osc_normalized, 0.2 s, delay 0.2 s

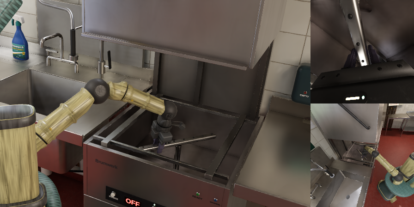R 222 -610 801, 28 3 -96, -96 -9 -28, 35. Camera -1192 2 1742, 84 -35 -43, -35 -93 7

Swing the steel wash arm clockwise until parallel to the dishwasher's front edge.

[0.081, 0.003, -0.001, -0.002, 0.006, -0.198, 0.44]
